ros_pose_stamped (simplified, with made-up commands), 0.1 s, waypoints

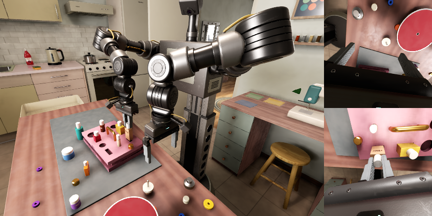R 466 -23 1001, 0 0 -100, 21 -98 0, 19. L 500 270 1042, 0 0 -100, 100 0 0, 110. Base. Camera 788 588 1413, -60 -67 -43, -75 66 2
right_pose: {position: {x: 0.4656, y: -0.0233, z: 1.0011}, orientation: {x: -0.994, y: -0.106, z: 0.000, w: 0.001}}
right_gripper: {position: 0.0190}
left_pose: {position: {x: 0.4998, y: 0.2703, z: 1.0420}, orientation: {x: -0.707, y: -0.707, z: 0.001, w: 0.002}}
left_gripper: {position: 0.1100}
base: {forward: 0.0000, left: 0.0000, turn_left: 0.000}

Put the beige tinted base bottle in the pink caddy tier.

right_pose: {position: {x: 0.4648, y: -0.0236, z: 0.9989}, orientation: {x: -0.994, y: -0.106, z: 0.000, w: 0.001}}
right_gripper: {position: 0.0133}
left_pose: {position: {x: 0.4998, y: 0.2701, z: 1.0420}, orientation: {x: -0.707, y: -0.707, z: 0.001, w: 0.002}}
